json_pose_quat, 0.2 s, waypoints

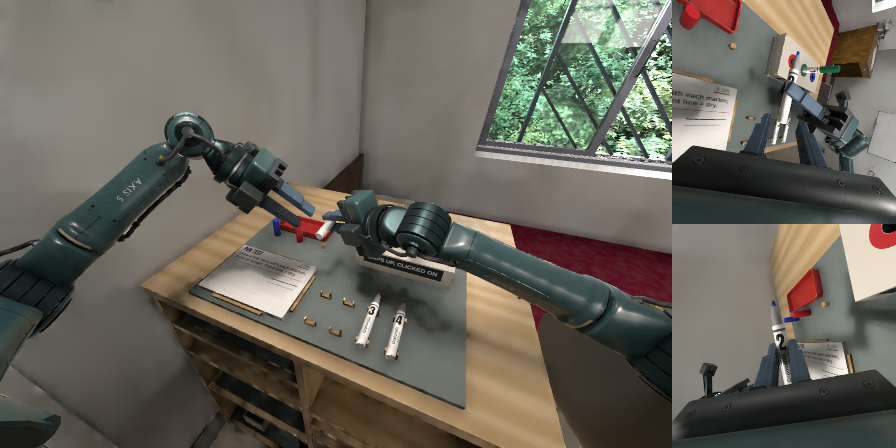R 538 123 143, 53 76 -38, -8 -40 -91, 14. L 493 171 180, 19 -71 -68, -12 -70 70, 35. Base. Camera 116 19 425, 81 18 -55, 22 -98 0
{"right": {"position": [0.538, 0.123, 0.143], "rotation": [0.515, -0.811, 0.181, -0.212], "gripper": 0.014}, "left": {"position": [0.493, 0.171, 0.180], "rotation": [0.387, 0.915, -0.021, 0.112], "gripper": 0.035}, "base": [0.000, 0.000, 0.000]}

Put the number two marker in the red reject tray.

{"right": {"position": [0.537, 0.124, 0.143], "rotation": [0.515, -0.811, 0.182, -0.212], "gripper": 0.000}, "left": {"position": [0.494, 0.167, 0.177], "rotation": [0.387, 0.915, -0.022, 0.112]}}
